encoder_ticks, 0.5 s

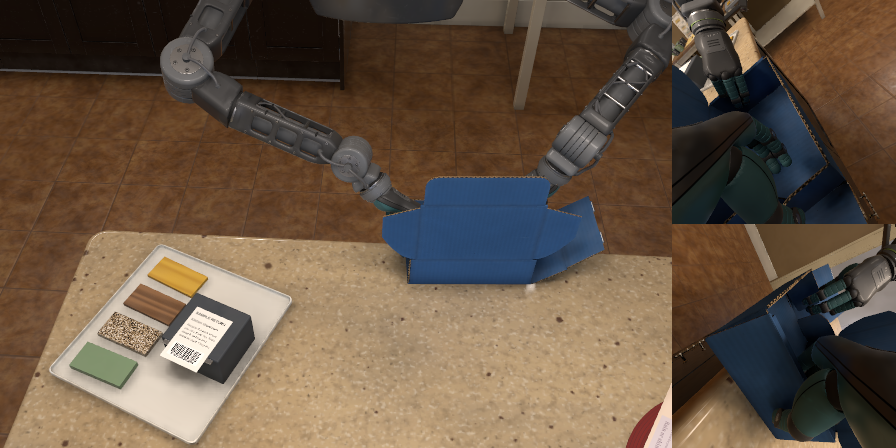R joints 69 26 -101 98 46 -29 -15, 497 69 38, 50 7 -86, -12 99 1, 5, tips 15 40 123, 23 61 124, 6 59 124, -10 43 56. L joints 33 71 -52 111 87 -58 -55, 433 293 62, 7 18 -98, -13 98 17, 46, tips 15 -16 124, 23 -77 125, 7 -78 125, -10 -40 66. Torso joints 484. Base. Camera 1453 26 1150, -67 -7 -74, -8 100 -2
2831,2343,894,3158,2575,1723,1873,5,15,40,123,23,61,124,6,59,124,-10,43,56,2421,2852,1453,3316,3040,1384,1424,46,15,-16,124,23,-77,125,7,-78,125,-10,-40,66,484,0,0,2048

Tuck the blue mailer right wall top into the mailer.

2827,2342,893,3156,2573,1723,1874,0,18,52,120,22,60,124,5,52,121,-10,43,56,2389,2817,1437,3403,2817,1463,1755,47,16,-16,124,23,-77,126,7,-78,125,-10,-40,66,484,0,0,2048
